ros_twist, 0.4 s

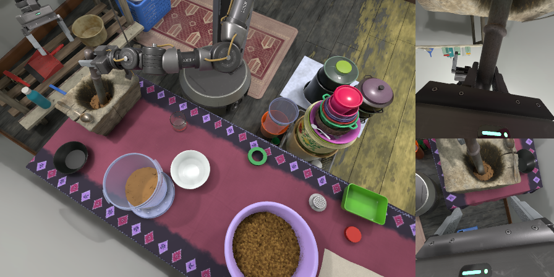R 759 -105 957, 10 51 -85, 93 27 27, 110. L 714 41 964, 58 -78 -25, 81 52 26, 29. Base. Camera 752 748 1614, -23 -26 -94, -74 67 0

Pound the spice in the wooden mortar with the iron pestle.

right_twist: {linear: {x: 0.000, y: 0.000, z: 0.000}, angular: {x: 0.00, y: 0.00, z: 0.00}}
right_gripper: {position: 0.110}
left_twist: {linear: {x: -0.077, y: -0.021, z: -0.034}, angular: {x: 0.45, y: -0.21, z: -1.00}}
left_gripper: {position: 0.019}
cmd_vel: {linear: {x: 0.000, y: 0.000}, angular: {z: 0.000}}
